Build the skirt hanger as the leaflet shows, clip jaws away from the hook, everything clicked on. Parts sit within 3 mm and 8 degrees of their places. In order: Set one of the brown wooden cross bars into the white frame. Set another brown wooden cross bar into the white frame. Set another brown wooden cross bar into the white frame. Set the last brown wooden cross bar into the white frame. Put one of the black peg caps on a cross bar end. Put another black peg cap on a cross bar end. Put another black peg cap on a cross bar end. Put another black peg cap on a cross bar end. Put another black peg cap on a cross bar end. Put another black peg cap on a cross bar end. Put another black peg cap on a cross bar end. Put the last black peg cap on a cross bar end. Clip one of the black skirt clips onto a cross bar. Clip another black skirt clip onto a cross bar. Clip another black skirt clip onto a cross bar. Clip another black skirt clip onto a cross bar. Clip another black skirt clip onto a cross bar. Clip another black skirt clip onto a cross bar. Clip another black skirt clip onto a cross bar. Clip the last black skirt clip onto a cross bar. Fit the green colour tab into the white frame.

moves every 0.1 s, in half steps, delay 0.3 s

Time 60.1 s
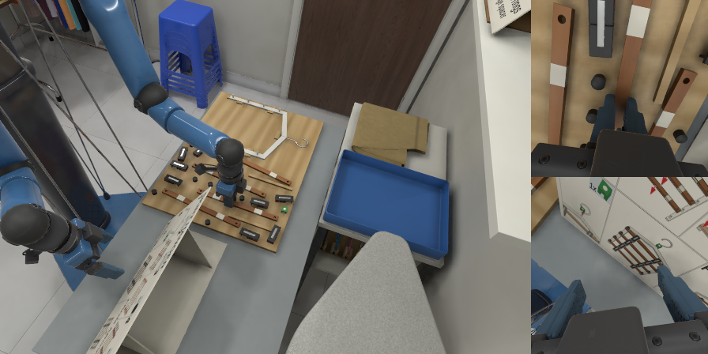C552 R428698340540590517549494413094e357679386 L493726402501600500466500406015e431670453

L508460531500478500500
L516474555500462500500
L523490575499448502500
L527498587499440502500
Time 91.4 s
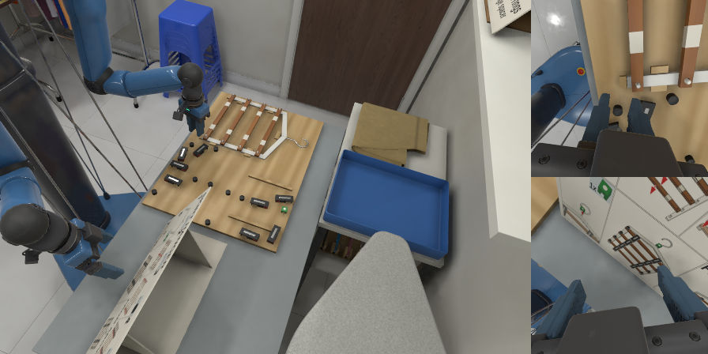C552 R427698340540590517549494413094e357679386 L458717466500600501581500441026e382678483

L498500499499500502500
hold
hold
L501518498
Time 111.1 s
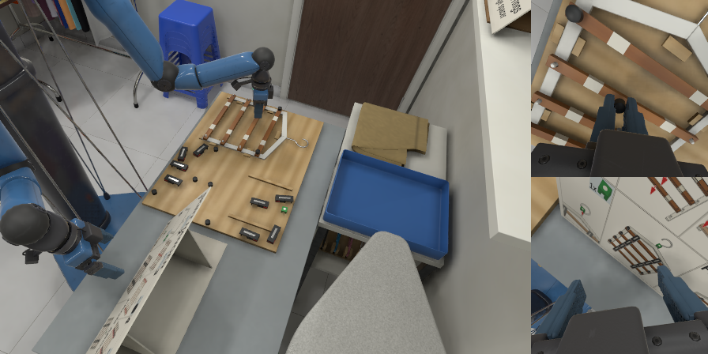C552 R427698340540590517550494413094e357679386 L513716498499600499506499400015e434672484

L512498541
L506498519
hold
hold
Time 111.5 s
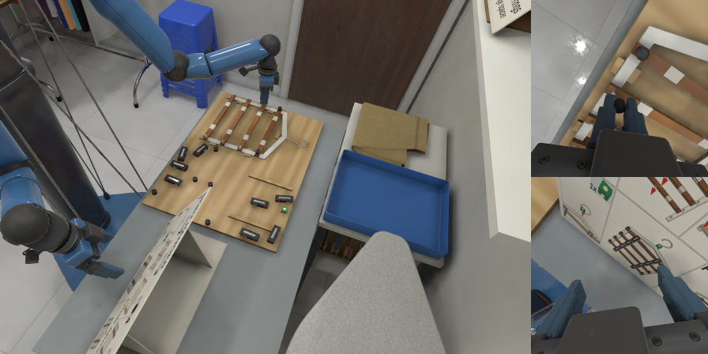C552 R428698341540590517550494413094e357679386 L518716517499600499506499400015e442668493

hold
L501506498501500498500
L501512498
L501512498
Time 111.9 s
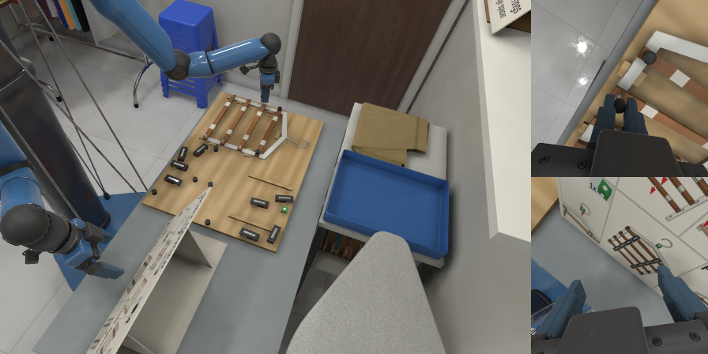C552 R427698340540590517550494413094e357679386 L518716518500600500506500400015e443667493

L500512500
L500514500
L498516499
L498516499
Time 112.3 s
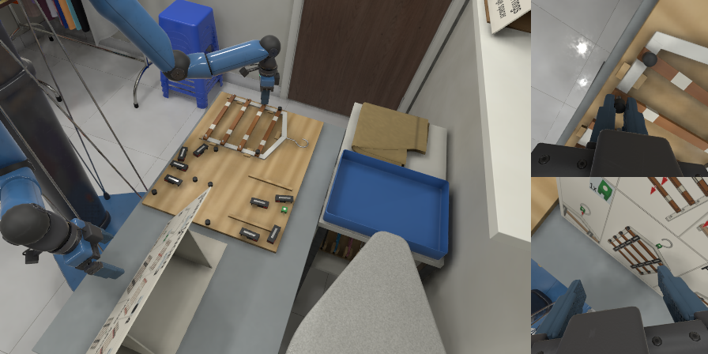C552 R428698341540590517550494413094e357679386 L518718517500600500506500400015e442668493

L500516500
L500514500
L500516500
hold
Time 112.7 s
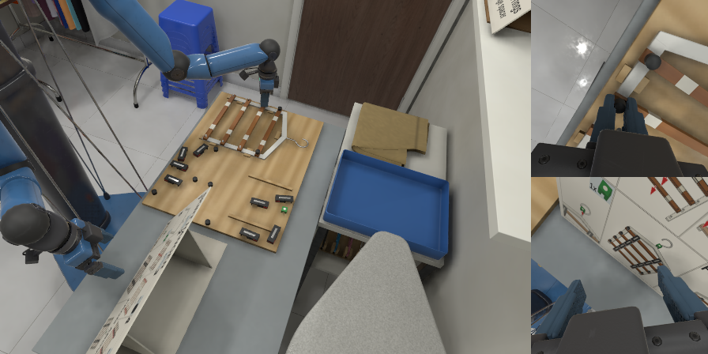C552 R427698341540590517550494413094e357679386 L518721517500600500506500400015e442668493

hold
hold
L500508500
L501502498500500500511
hold
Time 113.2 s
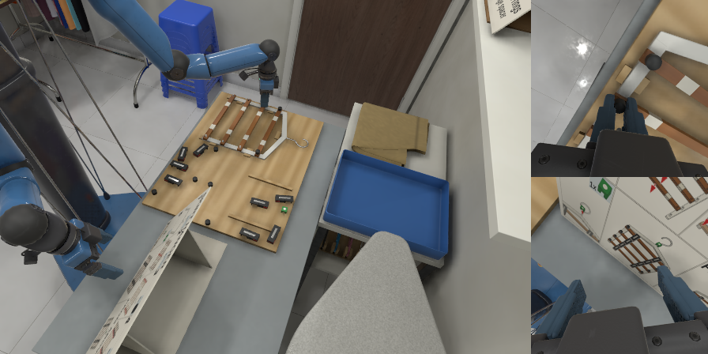C552 R427698340541590517549494413094e357679386 L518722517501600500506500400015e442668493

hold
hold
hold
hold
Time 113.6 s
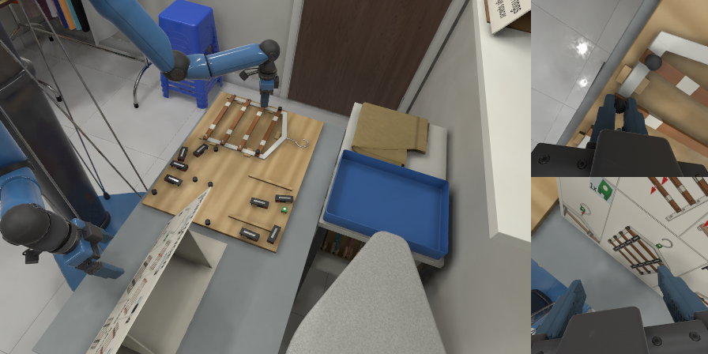C552 R428698341540590517550494413094e357679386 L518722517501600500506500400015e442668493

L499498502
hold
hold
hold
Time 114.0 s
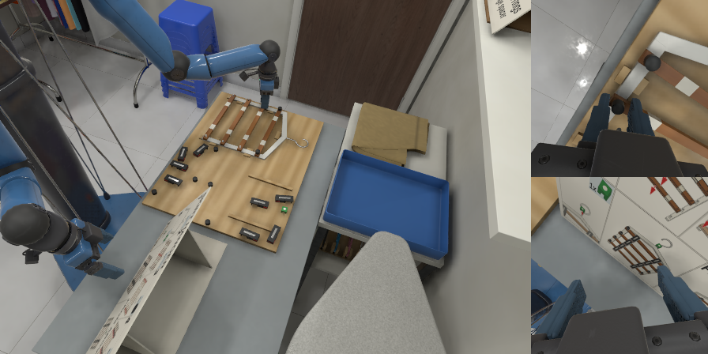C552 R428698340540590517549494413094e357679386 L518722517501600500506500400026e442668493

hold
L499486497
L498472495500502500500
L490470475500510500500
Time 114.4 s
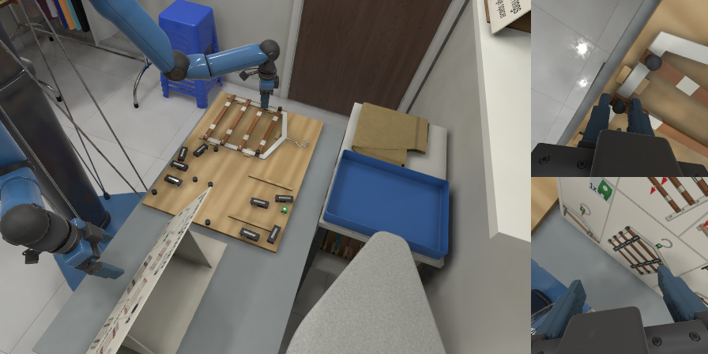C552 R427698340540590517549494413094e357679386 L518722517501600500506500400026e442668493

L478476451499520502500
L468488426499530502500
L460496406500538500500
L457502398500542500500
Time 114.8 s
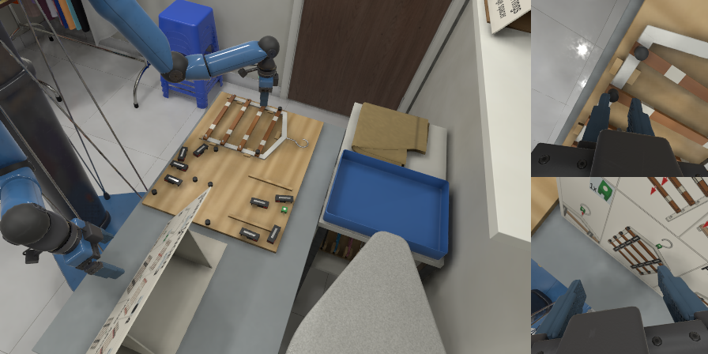C552 R428698341540590517549494413094e357679386 L516717513501600500500500400026e441669492

L456502396500542500500
L456502396500542500500
L455502398499544502500
L456504396499544502500
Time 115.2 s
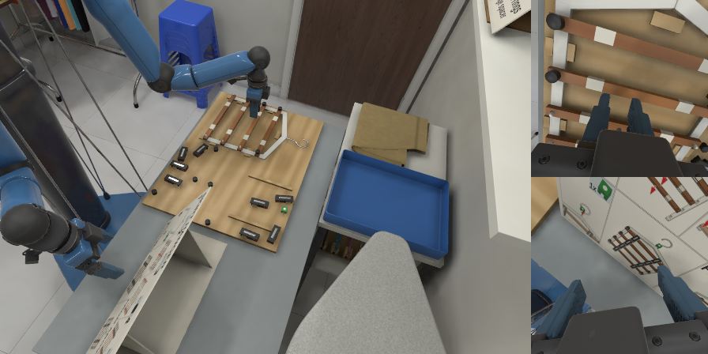C552 R427698340540590517549494413094e357679386 L508716493501600500472501404026e431674484

L456504396498542499500
L456502396498542499500
L456502396499544502500
L456502396499544502500
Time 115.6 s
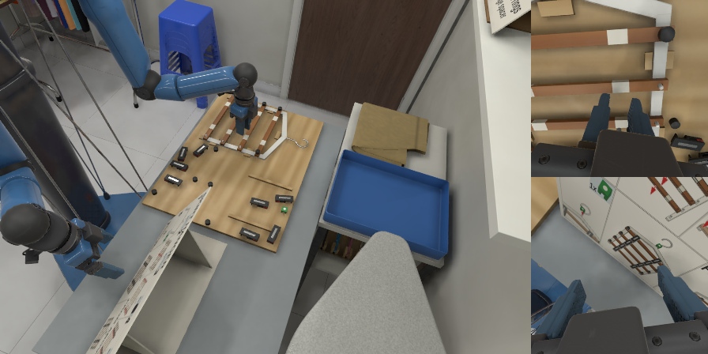C552 R428698341540590517549494413094e357679386 L498716470501600501442501419026e422677478

L456502396499542502500
L458502397500542500500
L458502397498542499500
L460502402497540501500
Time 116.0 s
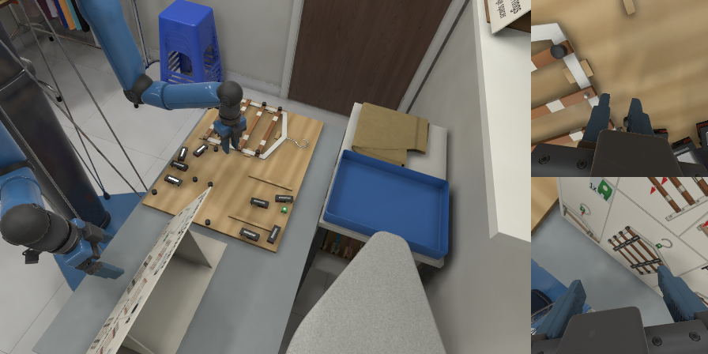C552 R427698340540590517549494413094e357679386 L488717447501600501419501442026e416678474

L465502412499536502500
L474502437499526502500
L485500460498516499500
L493500480498508499500
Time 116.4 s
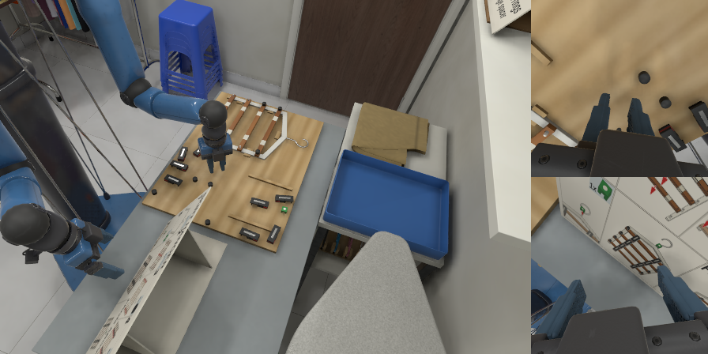C552 R427698340540590517549494413094e357679386 L479717425501600501405501470026e414678469

hold
hold
hold
L500516500499500502500
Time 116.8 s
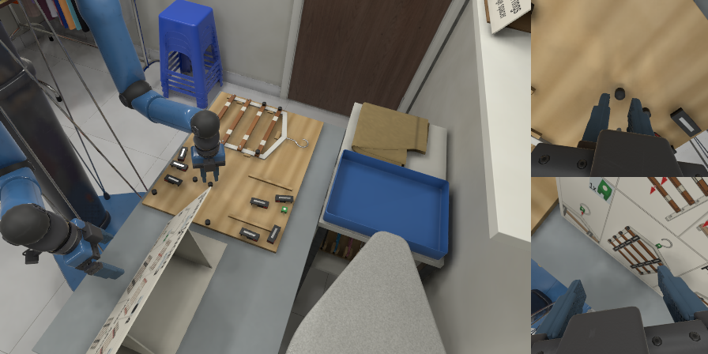C552 R427698340540590517549494413094e357679386 L476717418501600500402501480026e415678466

L499534502
L499540502
L500534500
L500520500
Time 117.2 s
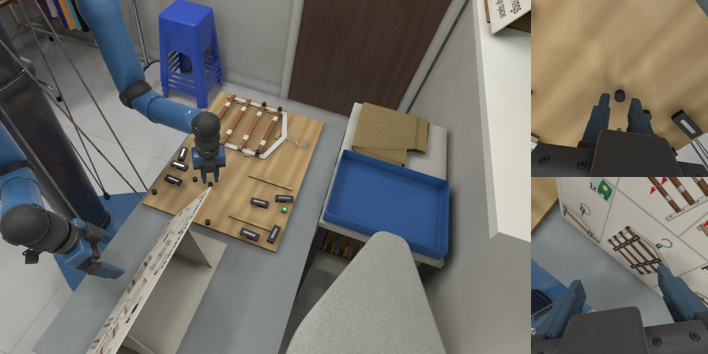C552 R427698340540590517549494413094e357679386 L476720418500600500402500480026e415678467

hold
L500500500
L500500500500500500474
hold
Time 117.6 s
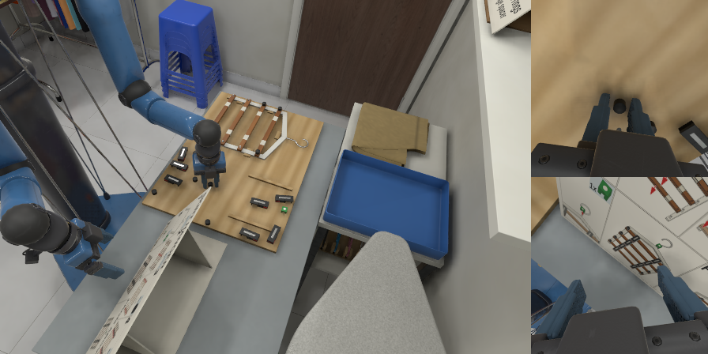C552 R428698341540590517549494413094e357679386 L476726418500600500402500480026e414678467

hold
hold
hold
hold
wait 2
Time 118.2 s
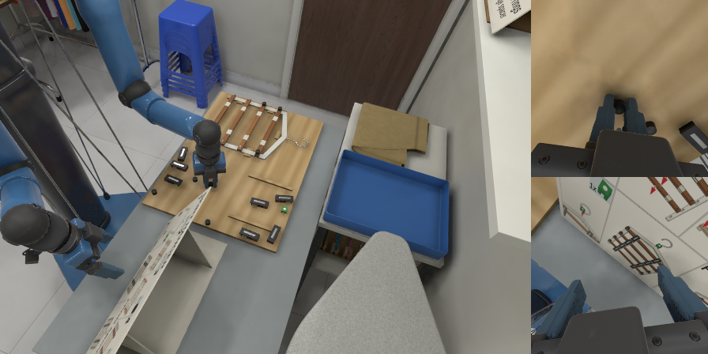C552 R428698340540590517549494413094e357679386 L476726418500600500402500480015e414678467

L500484500
L501468503
L507456515
L518454532
L533468561
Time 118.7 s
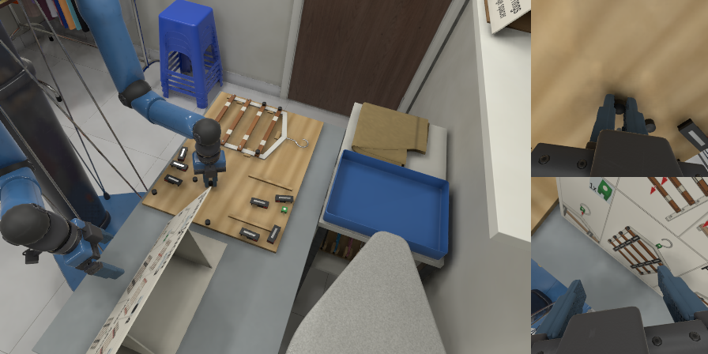C552 R428698340540590517549494413094e357679386 L476724418500600500402500480015e414678467

L546486588
L556498602
L558500607
L555500604
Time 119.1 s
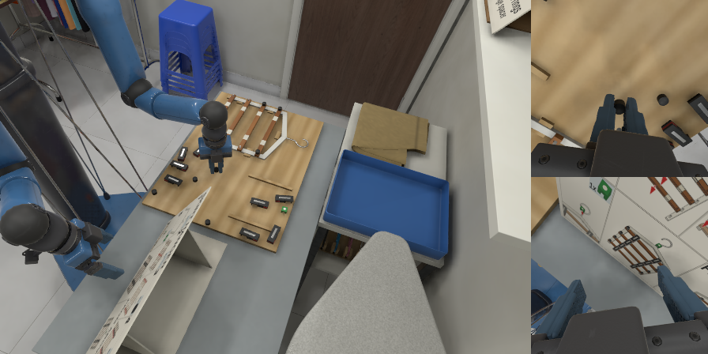C552 R427698340540590517550494413094e357679386 L481716428500600499402500480015e415678468

L548500593
L535502566
L523500541
L512500519
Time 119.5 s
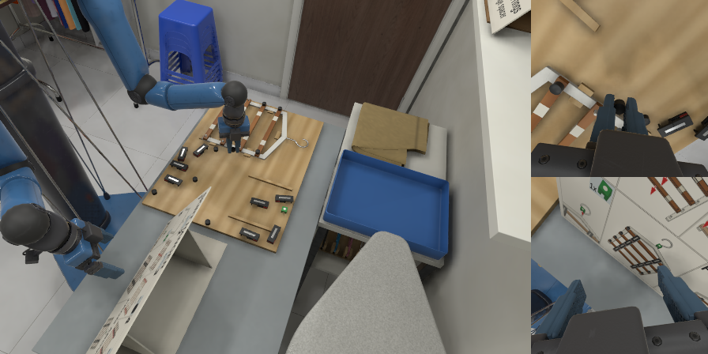C552 R428698341540590517549494413094e357679386 L493716451499600499402499480015e419677473

hold
hold
hold
L498506499
